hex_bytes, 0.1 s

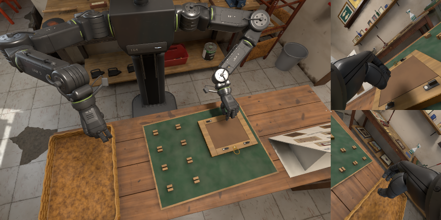R -205 523 213, 0 100 0, 43 0 -90, 30, tips 13 18 104, 20 61 105, 5 60 105, -8 33 56, -17 33 50. L 292 710 354, 12 88 -46, -30 47 83, 0, tips 20 -38 69, 15 -42 105, 5 -36 63, -8 -33 58, -20 -32 53. Base. Camera 808, 0 87 49, 100 1 0

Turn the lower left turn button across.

800800800800800800A2A8008008008008008008008008008008008008008008007BE85980C7B782681AFFF800800800800800800800800800800800800800800800800800800
